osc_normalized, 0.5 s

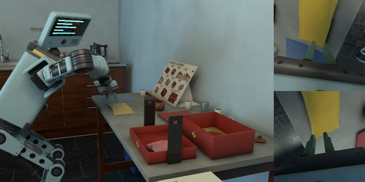R 471 -232 72, 37 -1 -93, 93 0 37, 23. L 471 -53 72, 36 1 -93, -93 0 -36, 23. Base. Camera 171 -1700 479, 28 93 -22, 96 -29 1

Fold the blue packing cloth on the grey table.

[0.318, -0.101, 0.125, -0.003, 0.450, -0.002, 0.38, 0.304, -0.064, 0.125, -0.004, 0.447, 0.000, 0.43, 0.000, 0.000, 0.000]
